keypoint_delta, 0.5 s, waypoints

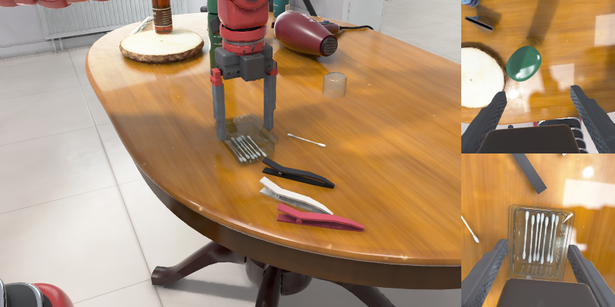R 13 376 690, 1 100 0, -92 0 -39, 74. L -57 125 1023, 0 100 0, 38 0 -92, 80. Camera 422, -2 53 85, 100 3 0

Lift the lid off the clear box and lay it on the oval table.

R480479553490500496512500506 L499499500501501500501501500
